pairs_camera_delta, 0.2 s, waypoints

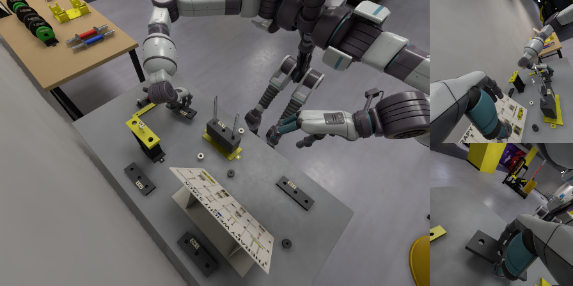R -179 -190 1048, -3 49 87, 53 -73 43, 50, tips 22 22 153, 31 92 154, 6 92 154. L 222 -9 587, -33 44 84, 94 26 23, 66, tips 21 -15 153, 30 -101 155, 5 -101 154. Base. Camera 881, 3 -50 -87

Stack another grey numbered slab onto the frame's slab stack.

R: position x=+0 y=-1 z=-2 grip=-15 thumb thumb_x=+4 thumb_y=+37 thumb_z=-10 index index_x=-1 index_y=-24 index_z=-6 middle middle_x=+0 middle_y=-14 middle_z=-4 | L: position x=+0 y=+0 z=+1 grip=+1 thumb thumb_x=+0 thumb_y=+0 thumb_z=+0 index index_x=+0 index_y=+0 index_z=+0 middle middle_x=+0 middle_y=+0 middle_z=+0 | base forward=+0 left=+0 turn_left=+0.0
